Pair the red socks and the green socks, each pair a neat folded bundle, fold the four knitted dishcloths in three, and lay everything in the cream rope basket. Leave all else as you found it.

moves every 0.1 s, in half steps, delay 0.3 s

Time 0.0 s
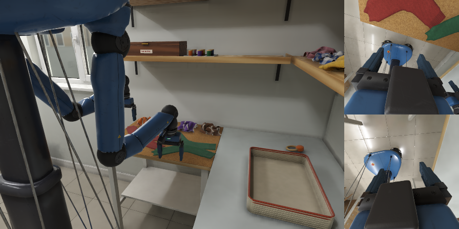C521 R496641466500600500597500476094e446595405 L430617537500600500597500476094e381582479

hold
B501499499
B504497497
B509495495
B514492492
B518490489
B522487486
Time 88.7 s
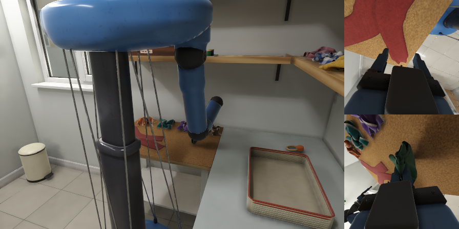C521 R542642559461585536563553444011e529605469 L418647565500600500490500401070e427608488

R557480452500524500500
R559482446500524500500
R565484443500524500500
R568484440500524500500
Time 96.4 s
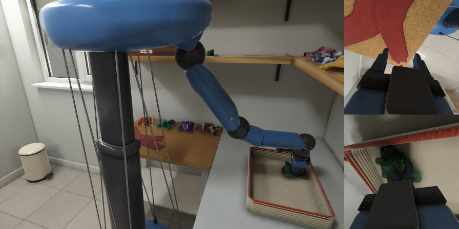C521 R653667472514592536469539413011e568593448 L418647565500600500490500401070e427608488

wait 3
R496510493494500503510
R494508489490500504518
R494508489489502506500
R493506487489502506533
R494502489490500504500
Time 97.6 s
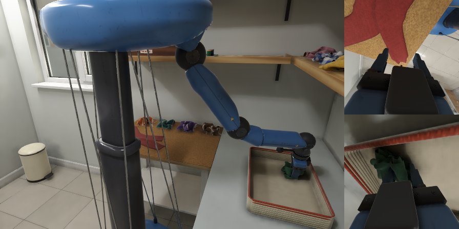C521 R652668469511595529467531411044e568593449 L418647565500600500490500401070e427608488

R491500475487500505500
R491502472489500506500
R492500473490500504503
R492500476489500503500
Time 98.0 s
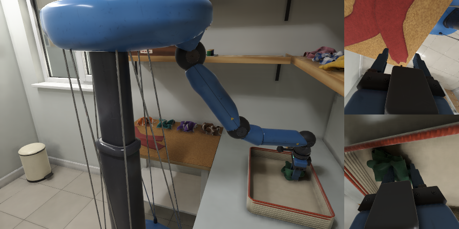C521 R651668465508597521466523409045e568593449 L418647565500600500490500401070e427608488

R492500479489500503500
R493500485489500503500
R493498490490500504505
R494494497
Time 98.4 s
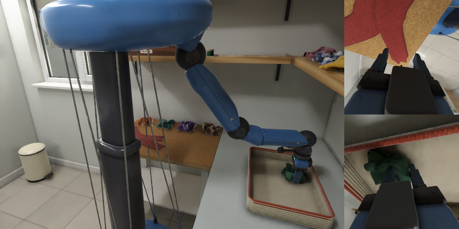C521 R649668460505599514466514407045e568593448 L418647565500600500490500401070e427608488

R493488502500500500506
R489478503504500498500
R486468506504500498505
R485462510504500498500
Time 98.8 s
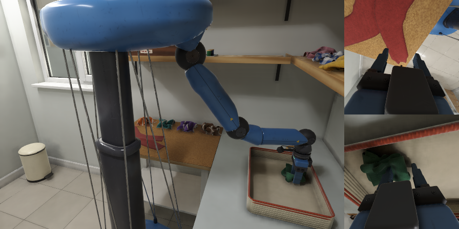C521 R647667458503600508466508406053e567594449 L418647565500600500490500401070e427608488

R483460512504500498506
R482460510504500498500
R482464510504498498503
R483466515
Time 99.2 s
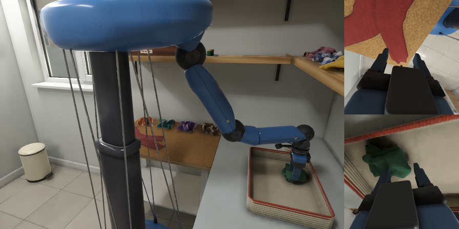C521 R644660459504599510466511407064e562597449 L418647565500600500490500401070e427608488

R482468519504500501503
R481470523
R481470529503500500504
R480470533504500498500
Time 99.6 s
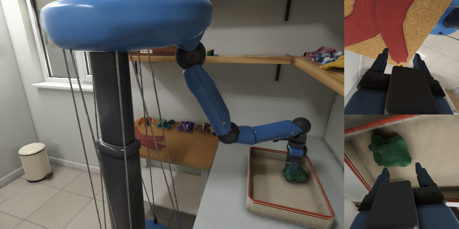C521 R641652462505599513467514407073e558599449 L418647565500600500490500401070e427608488

R478474532
R486484520
hold
hold
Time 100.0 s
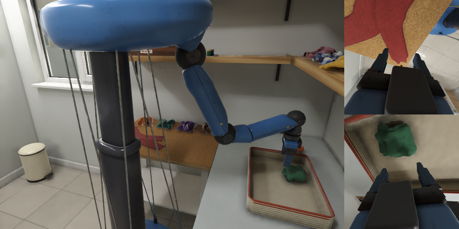C521 R636645468506599516466517407080e554601450 L418647565500600500490500401070e427608488

hold
hold
B500501500
B500507504
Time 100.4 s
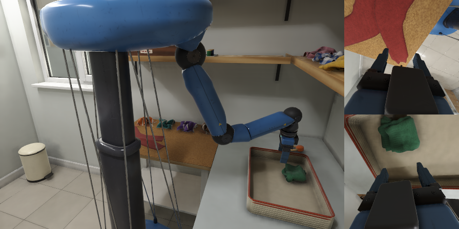C521 R634643470506599516466517407080e553601451 L418647565500600500490500401070e427608488

B500518512
B499531520
B499541526
B499549531
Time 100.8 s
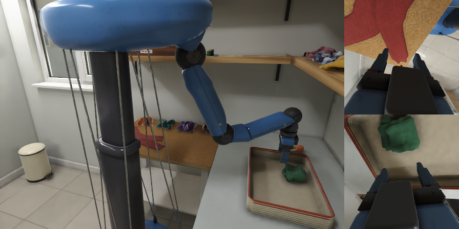C521 R634644471505598517467517407080e553601452 L417646565499600500490500400070e426608488

B499552534
B498552534
B498549531
B499542527
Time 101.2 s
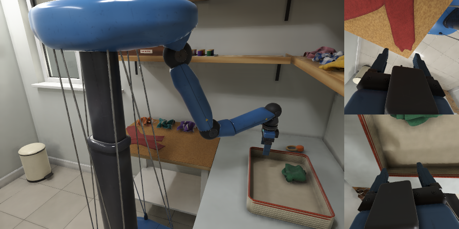C521 R617644493504598517474517405080e538601467 L394647570499600500498500400070e409608494

B499532522
B499521514
B500509506
hold
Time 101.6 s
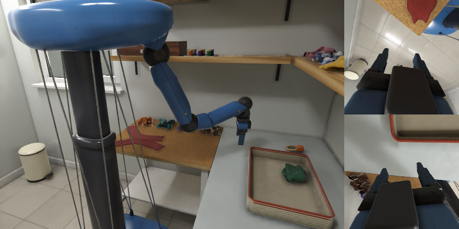C521 R596643516503599517482517403080e518601485 L367647573500600500507500400070e386608499

hold
hold
hold
hold
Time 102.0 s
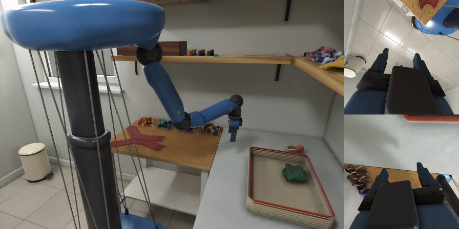C521 R587643525503599517486517403080e512601489 L356647573500600500510500401070e381608500

R496496502
hold
hold
hold
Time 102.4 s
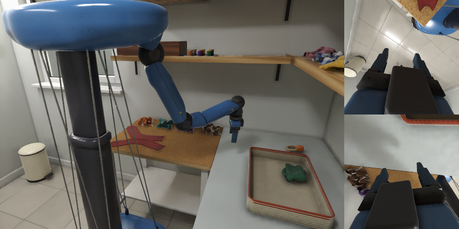C521 R588643525502598517486517403080e512601489 L357647573500600500510500401070e381608500

R472500504500500500497 L512500508
R439498509497502500495 L520502516500500500497
R428498509 L522504518
R431498509497502500500 L523504516
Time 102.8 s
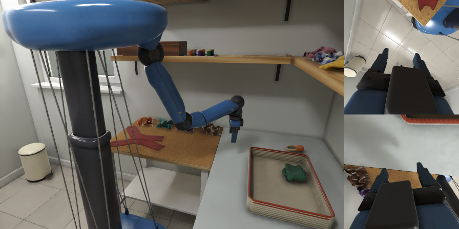C521 R588643525502598517486517403080e512601489 L357647573500600500510500401070e381608500

R431502509496500502494 L526502513
R434502509497500503495 L527502509500500500497
R434502509499502501500 L528502505
R432502510499502501497 L527502501
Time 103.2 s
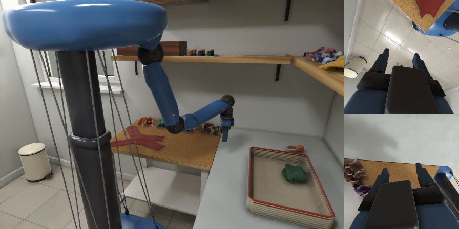C521 R574643527503599515484516402075e501605487 L362647577499600500510500401067e379608501

R430502510496502502500 L525504497501506499500
R430500510 L527504492501510499495
R431500512 L529504489500512500500
R434502512499500501495 L532504489500514500500
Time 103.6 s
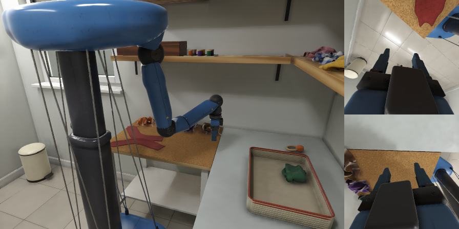C521 R559644529502599513483513402067e490608484 L368648578499600499510500401064e378608501

R434502512497502503500 L534506491500514497500
R432502513496502502500 L534506491500512497496
R431502515 L534506488500512500500
R431502515499502501495 L534506488500512500500
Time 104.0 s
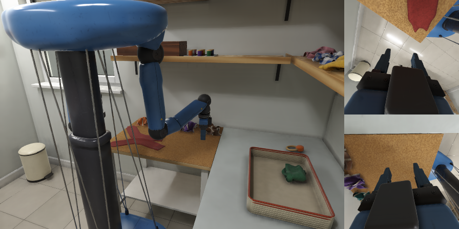C521 R543644531502599511483511402062e481609480 L374649576499600500501500400059e376607498

R432502513499502501500 L532506489500512500500
R434504514499500501500 L529506489501512499495
R433506516497500503500 L527504489500512497500
R433508516497500503496 L522504488499512499500
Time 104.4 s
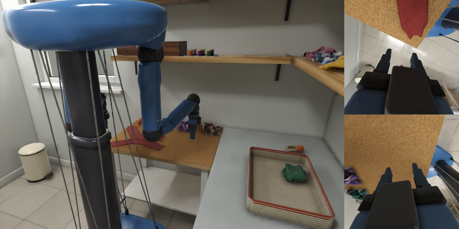C521 R528644534502600509481509402057e474609474 L382650574499600500492500400055e374607496

R433508516 L521506490500508500500
R433510516499498501500 L518506490
R433510516497498500500 L517504488
R431512517497500500495 L517504488500500500496
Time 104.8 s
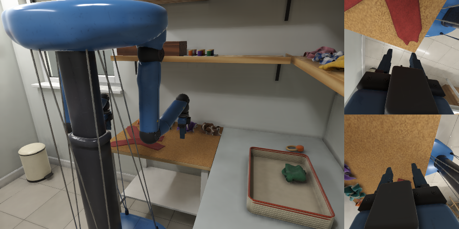C521 R513646538501600506481506402053e472608468 L388651572500600500482500402050e372607494

R431514517497500503500 L515506487
R431514517 L514506485499500499495
R431514517497500503500 L512506487
R431516517497500503496 L511504486
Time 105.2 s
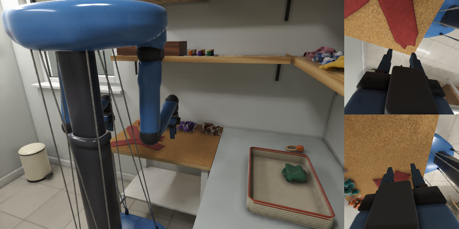C521 R498648541502600504481504402048e474608465 L392653569499600500481500402050e370606493

R431516517 L509504484
R431518517499500501500 L508506486500500500497
R431518517497500503500 L507506484
R437516517497500503500 L505504486
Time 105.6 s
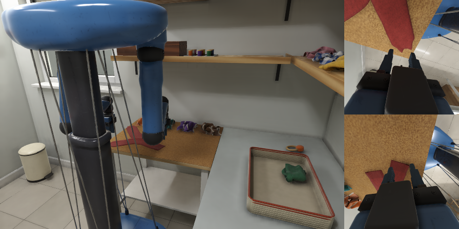C521 R483651545501600502481502402044e477608466 L395654566500600500481500402045e368606491

R461510512 L503502491
R486502503500500500497
hold
hold
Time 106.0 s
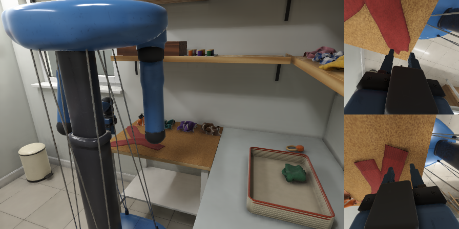C521 R468655548500600500481500402044e479609470 L396655563500600500481500402042e366605489

R501500501
hold
hold
hold
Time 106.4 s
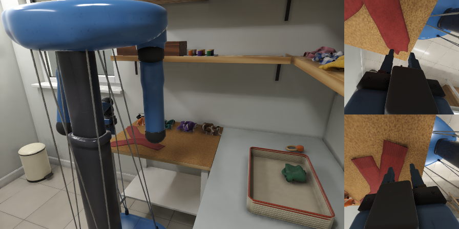C521 R466655549500600500481500402041e479609471 L396655562500600500481500402042e366605489

R506524497 L508524494503500500500
R514546494501500501500 L517546488
R515550493503500500500 L518548487503500500500
R511544494 L515542490504500498497
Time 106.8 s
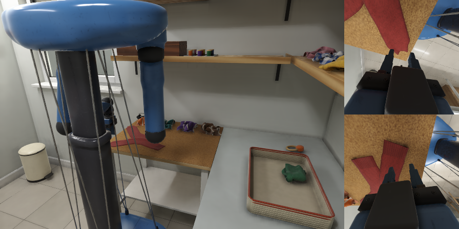C521 R467656549500600500481500402041e479609471 L397656562500600500481500402042e366605489

R508536497503498500500 L511536494
R504530498 L506532497501498499500
R501526499503500500500 L503526497501498499497
R501522499 L501520499
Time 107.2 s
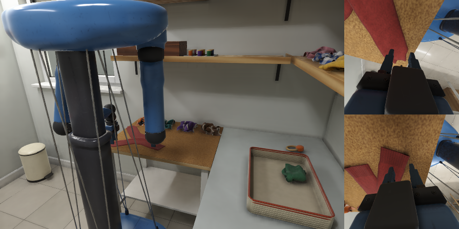C521 R469666548500600501481501402041e479608468 L400665560500600502481502402042e362604488

R501516499 L500514500
R500510500500500500493 L500510500500500500496
L500506500
R500504503501500499490 L500504503500500500493
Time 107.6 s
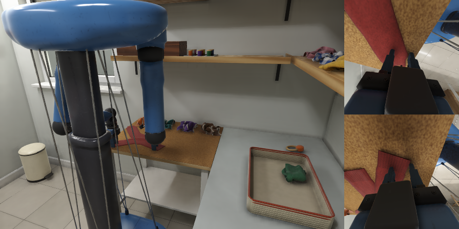C521 R470672547500600503482503402041e479608466 L401672559501600503482503402039e362604488

hold
R500504503501500501490 L500504500500500500495
R502504504501500501490 L500504503
R501504501501500499497 L499504501500502500495
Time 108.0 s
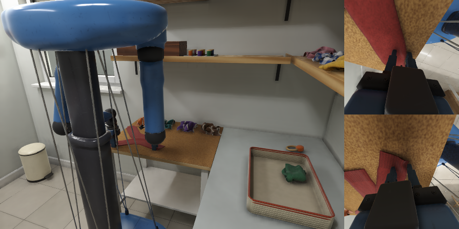C521 R470673548501600503482503402031e479608467 L401673560501600504482504402028e362604488

R500504503 L500504503
R500504503503500500493 L500504500501500501494
L499504501
R501504501503500500494 L499504501503500500494
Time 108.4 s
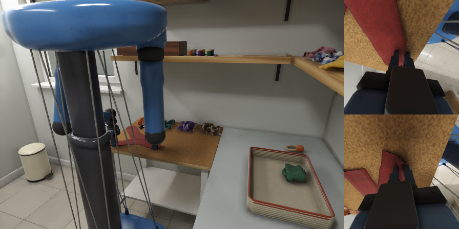C521 R470673548501600504482505402019e479608467 L401673560501600505481505402018e362604488

R503504503503500500494 L500504500504500498494
R501504501503500500500 L500504500
hold
L500504500500500500500
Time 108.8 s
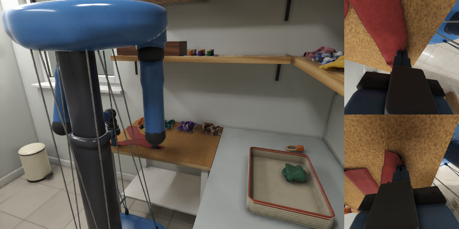C521 R470673549501600507482507402005e479608466 L401673561501600507481507402005e361604488

hold
hold
R502486504501504499500 L500486506500502500500
R500470508501506499500 L502468513500506500500
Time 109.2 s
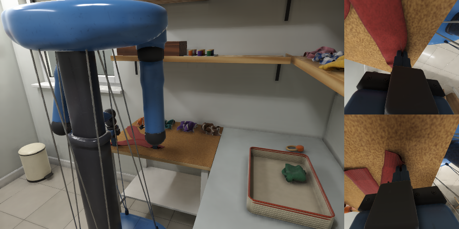C521 R470673549501600508482508402004e479608465 L401673561502600508481509402004e361603487

R499460510503506500500 L505460518500506500495
R499460510501506501500 L505460518501506501500
R497462509500506500500 L503462520503508500500
R496464510501508499500 L503464520501508499500
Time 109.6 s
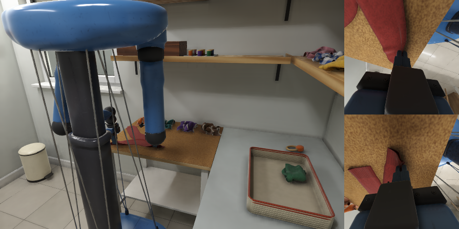C521 R470669550502600509479509403004e479608466 L401669562502600509479509403004e362604487

R496466507501508499500 L503466523501506499500
R496470507500506500500 L505468524501506499500
R495472509500508500500 L506470528501510499500
R495472509501512499500 L508468532501512499500
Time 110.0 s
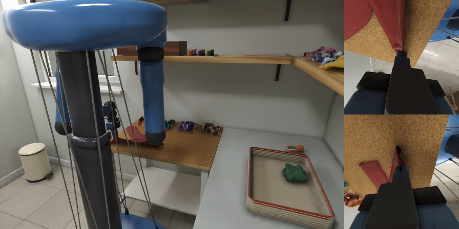C521 R469660552503599510473510404004e479608467 L402660567503600509474510404002e364605490

R495474509501514499500 L509464534503512497500
R492476509500514500500 L511460538506514497500
R490476510501512501500 L511458544506514497500
R489476509501512501500 L510458545506514494500
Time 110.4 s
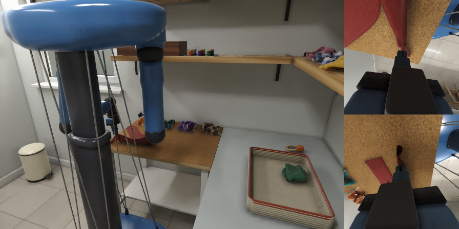C521 R468653554504599510466511406004e479609470 L401655572502600508467508406002e367606494

R486478509500512500500 L507458548506512494500
R485478510500514500500 L506456552507512496500
R483478509501514499500 L506456555507512496500
R483480509501512499500 L504454556508512494500
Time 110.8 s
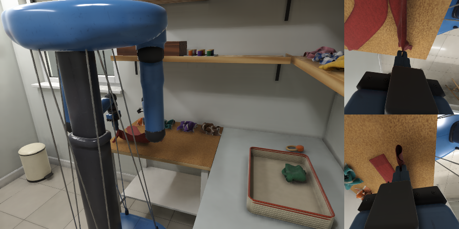C521 R465648556505599510457512410004e478609473 L401651579503600508457508410002e371608500

R480482509501512501500 L503452558508512494500
R478482509501514501500 L500450561508512494500
R476482508500512500500 L500446564507512493500
R476484508501512499500 L497448564506512494500
